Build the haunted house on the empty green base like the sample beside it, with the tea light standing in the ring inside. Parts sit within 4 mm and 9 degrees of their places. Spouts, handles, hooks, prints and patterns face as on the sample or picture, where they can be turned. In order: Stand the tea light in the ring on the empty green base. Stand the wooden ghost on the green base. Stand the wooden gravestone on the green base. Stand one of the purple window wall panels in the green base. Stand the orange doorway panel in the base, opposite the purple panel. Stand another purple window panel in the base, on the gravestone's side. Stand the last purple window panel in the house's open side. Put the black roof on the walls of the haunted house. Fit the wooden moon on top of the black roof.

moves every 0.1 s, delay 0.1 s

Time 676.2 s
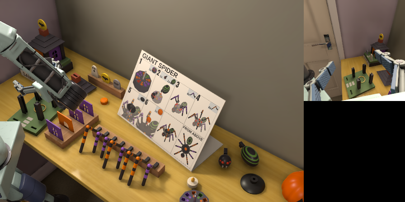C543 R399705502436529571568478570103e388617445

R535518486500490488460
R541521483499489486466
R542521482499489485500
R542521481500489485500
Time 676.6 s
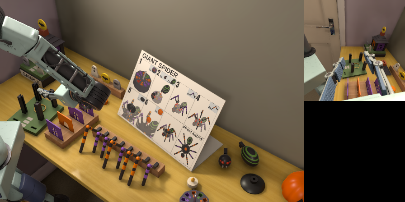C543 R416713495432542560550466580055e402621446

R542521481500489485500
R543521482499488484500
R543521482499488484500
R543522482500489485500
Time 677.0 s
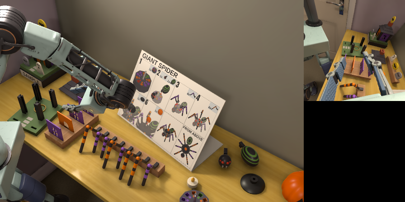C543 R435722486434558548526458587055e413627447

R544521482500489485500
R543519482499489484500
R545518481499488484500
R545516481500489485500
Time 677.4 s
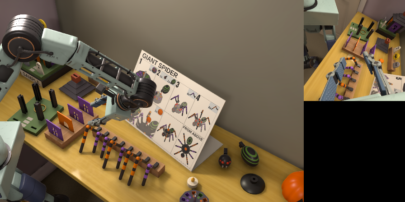C543 R454731478441572537501455589055e422633448

R547513481500489484500
R548510480499488484500
R548508480499488484500
R550506479500489484500
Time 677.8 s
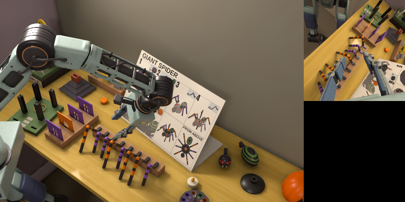C543 R478737468455585526471458586055e429639447

R550503479500489484500
R551501479499489484500
R552500479499488484500
R551500479500488484500
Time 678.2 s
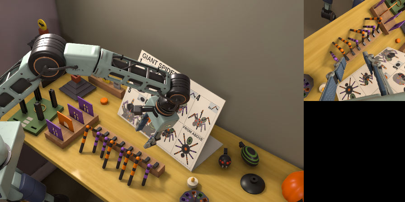C543 R498737460469593520451466580055e436646444

R551501479500489484500
R550501479500489484500
R547506481500489485500
R543513483500489485500
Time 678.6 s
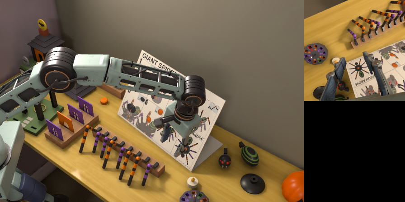C543 R522739450490598516429481568055e442654441

R535523486500490486500e507511497
R528531489500491486500
R520536493499492488500
R511538496500493490500
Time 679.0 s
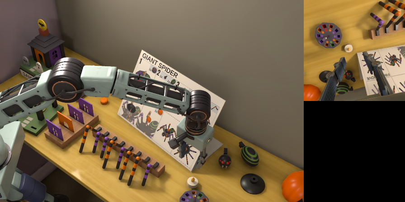C543 R532751445503599515420494559055e445659439

R505533499500495493500
R502523500500498495500
R500512501500499497500
hold
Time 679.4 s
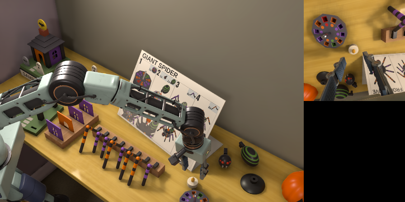C543 R533762445510598516416500554055e445659438

R500500500
hold
hold
R500503500
R500508500
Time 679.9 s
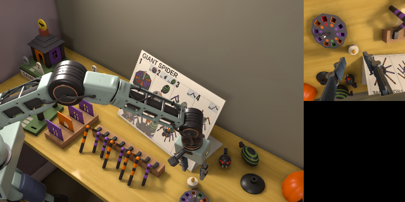C543 R534762445511598516416500555055e445659437

R500515500500500501500
R500520500
R500522500
R500519500
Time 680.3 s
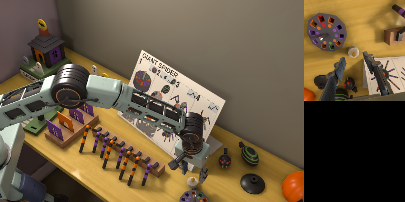C543 R534769445509598516416499555055e448664437

R500514500
R500509500
R500505500
hold
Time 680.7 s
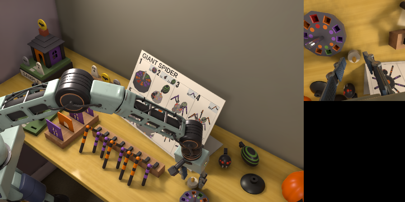C543 R534775445510598516416499555055e449666437

hold
R500500500500500500476
hold
hold
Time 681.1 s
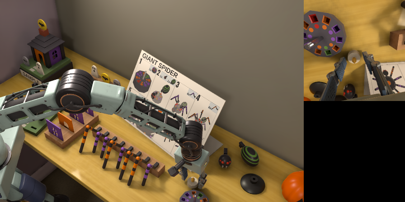C543 R534775445510598516416499555043e449666437

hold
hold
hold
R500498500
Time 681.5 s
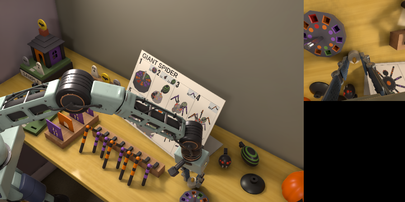C543 R534775445510598516416499555035e449666437

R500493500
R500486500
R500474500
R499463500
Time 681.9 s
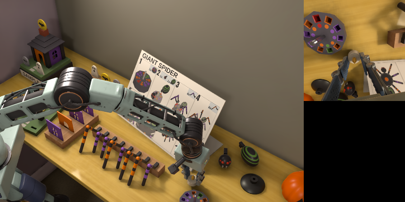C543 R534769445510598516416499555035e447663437

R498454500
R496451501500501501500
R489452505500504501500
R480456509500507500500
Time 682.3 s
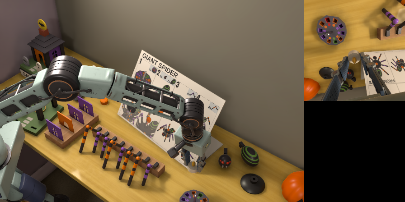C543 R530745447510598516419499558035e441652438

R469465514500510500500
R462477517500512501500
R457487519500514501500
R455494520500515501500
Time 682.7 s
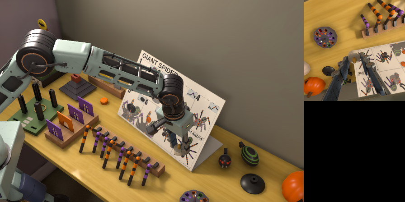C543 R515737453513598513430500571035e425635443

R453498522500516501500
R453500521500516501500
R453501521500515501500
R453500520500515501500
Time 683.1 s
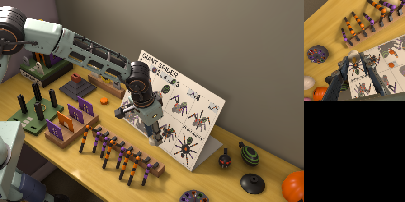C543 R495736462516598510449500586035e407624448

R454500521500515501500
R454500520500515501500
R454500521501516501500
R455500520501515500500
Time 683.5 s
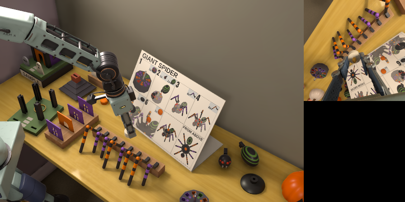C543 R474736471518598506471500596035e391618450

R459500518500513501500
R467500515500511501500
R479502510500508501500
R488504506500504501500
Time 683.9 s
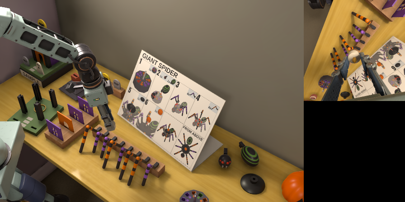C543 R459737478519598502487500599035e381616448

R495503502
R499501500501501500500
hold
R500500500500500500500
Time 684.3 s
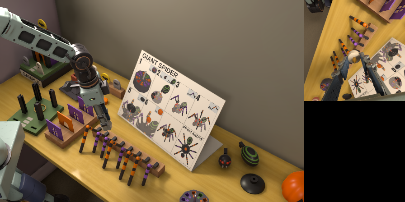C543 R458737478519598503489500599035e381616448

B500500501
B500500506
B499499514
B499498524
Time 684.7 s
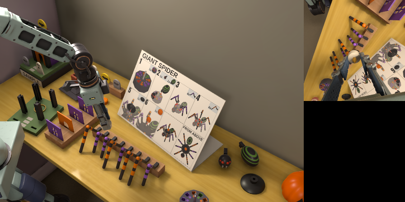C543 R457737481519598503485500599035e380616448

B499498534
B498498543
B497497551
B497497558
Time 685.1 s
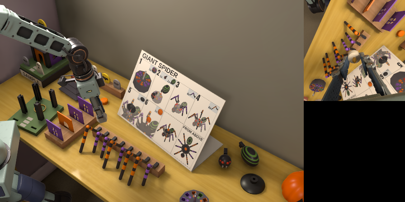C543 R451737491518598505474500596035e379616450

B498496564
B498496571
B497496574
B496496577
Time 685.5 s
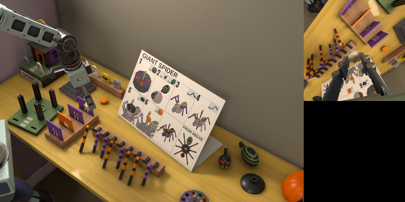C543 R437737508517598509454500589035e375616452

B497495577
B497495579
B497495579
B497496576
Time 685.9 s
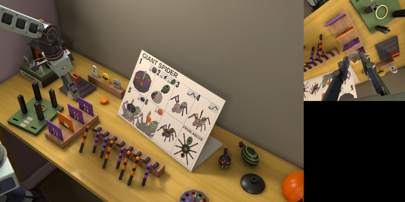C543 R415737523514598513432500573035e371616453

B497496574
B497496568
B497496563
B498497555
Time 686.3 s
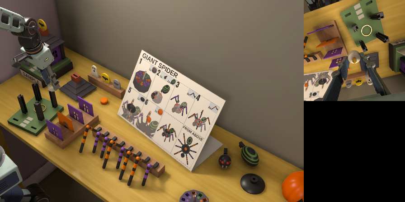C543 R396737531511598516418500558035e367616453

B498498548
B498498541
B498498533
B499499522
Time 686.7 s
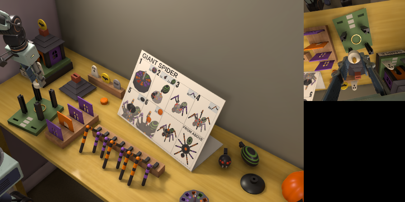C543 R385737533509598517413500548035e364616453

B500499512
hold
hold
hold
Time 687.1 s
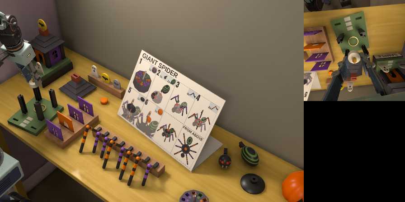C543 R383737534509598517411500547035e364616453

hold
R499505500
R499512500499500500500
R498521501
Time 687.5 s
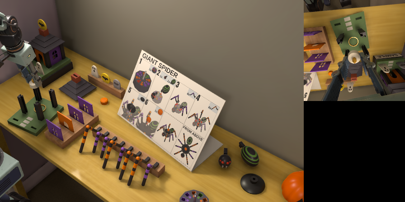C543 R383741534509598516412500547035e364616455

R497529501499501501500
R497536500499501501500
R499538500
R499536500499500500500
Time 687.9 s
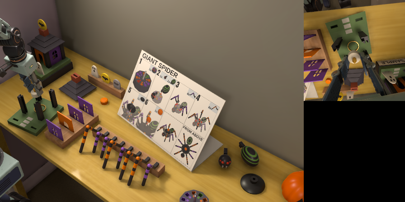C543 R382755534508599514412500547035e365619467

R500532500
R500524500
R500515500
R500506500
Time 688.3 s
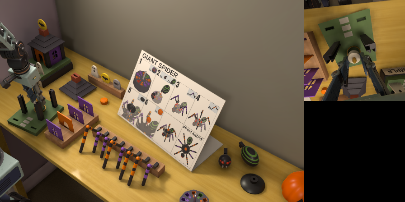C543 R382766534508599514412501547035e366623477

R500501499
hold
hold
hold
R500503500
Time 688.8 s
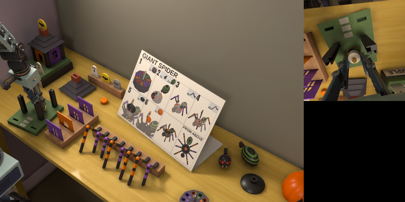C543 R382766534508599514412501547035e366623477

R500505500501500500500
R500506500
R499505500
R499505500
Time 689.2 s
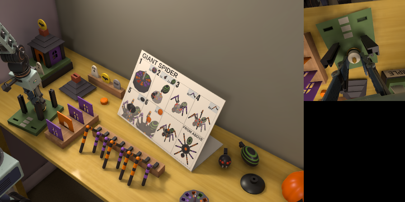C543 R382768534508599515412500547035e366624479

R500505500
R501505500
R500505500
R500503500
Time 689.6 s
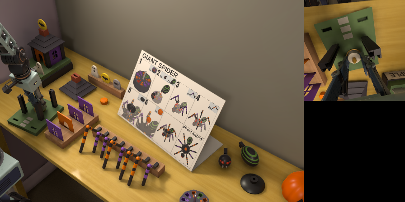C543 R382770534508599515412500547035e366625481

hold
hold
R500501500500500500510
hold
hold
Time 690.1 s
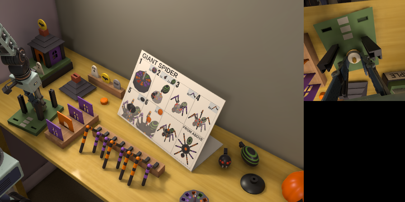C543 R382771534508599515412500547044e366625481

hold
R500497501
R500491501
R500483500500502500500
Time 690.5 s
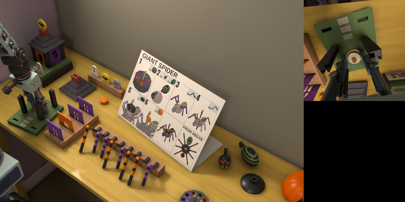C543 R382769534508599515412500547045e366625479

R500474499500507499500
R500466500500512499500
R500463500500516499500
R502464501500518498500
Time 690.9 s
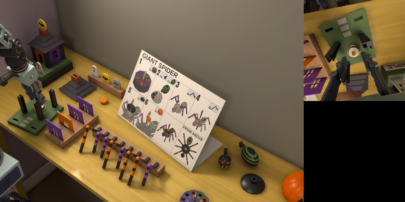C543 R382757534511598514419501559045e362620468

R504470503500517498500
R508477508500518498477
R515486513500518498500
R519494518500518498500
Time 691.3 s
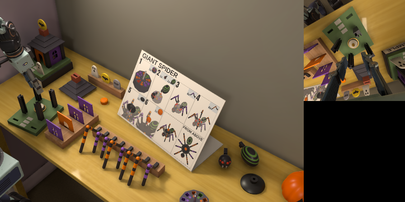C543 R386745537518598510441503580034e361619465

R522498521500518498500
R523500522501518498500
R524501522501518498500
R524501522501518498500
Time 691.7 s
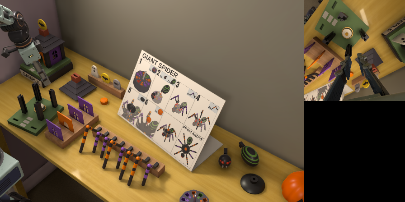C543 R396744547523597504466504594022e360623477

R523500521501517498500
R523500521501517498500
R523500522501518498500
R524500522501518497500
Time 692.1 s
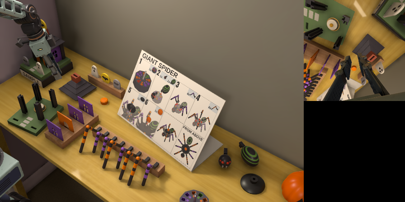C543 R405744555526597499489504599022e360630489

R523500521501517498500
R523500521501518498500
R523500522501518498500
R523500522501518498500
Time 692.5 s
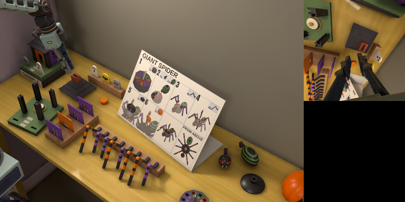C543 R415744565527596492517504598022e363639500

R524500522501518498500
R524501522501517498500
R523501521500517498500
R523502520501517498500
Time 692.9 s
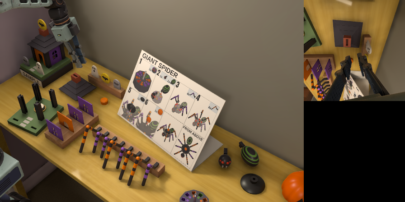C543 R425744574527595485543502590022e369653512

R521506521501516498500
R517509516501513498500
R509512509501507498500
R503510503501502499500
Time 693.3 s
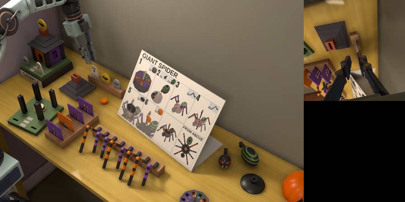C543 R434747582525594479562501578022e377668519

hold
hold
R500499500500500500500
hold
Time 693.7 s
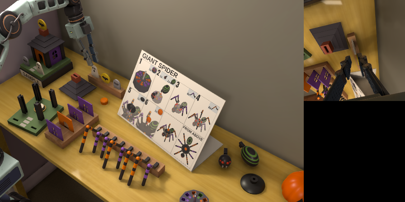C543 R434749582526594479563500578022e377668519

hold
R501504502
R501509504499499500500
R501515504
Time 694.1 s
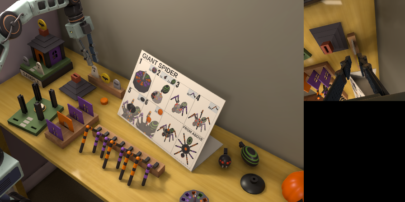C543 R434751583526594479562501578022e377670520

R501519503499499499500
R500518501
R499516501
R500511500
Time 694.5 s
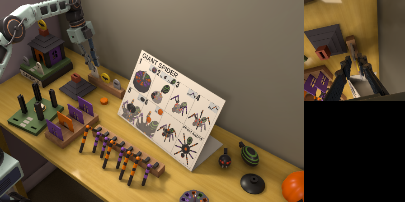C543 R434758584527594478562501579022e378675522

R500507500
hold
hold
R500500500500500500478
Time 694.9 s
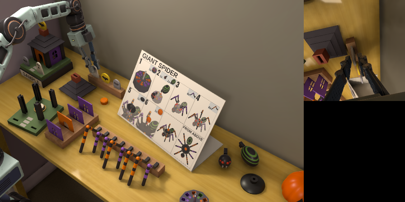C543 R434760584527594478562501579022e378675522

hold
hold
hold
hold
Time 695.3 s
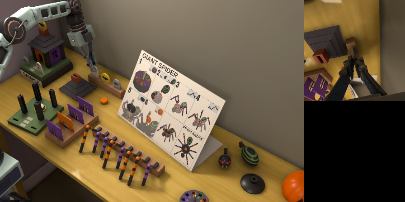C543 R434760584527594478562501579005e378675522

hold
hold
hold
hold
